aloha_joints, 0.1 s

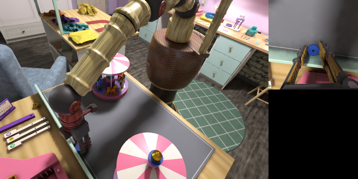R joints -37 68 15 38 -1 59 1, 704 488 30, -1 0 -100, -59 81 0, 37. Torso joints 250. Camera 638 780 618, -29 -66 -70, -95 29 12
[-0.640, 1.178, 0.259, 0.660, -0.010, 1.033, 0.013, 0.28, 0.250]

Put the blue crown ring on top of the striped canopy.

[-0.641, 1.133, 0.278, 0.692, -0.010, 1.022, 0.016, 0.24, 0.250]
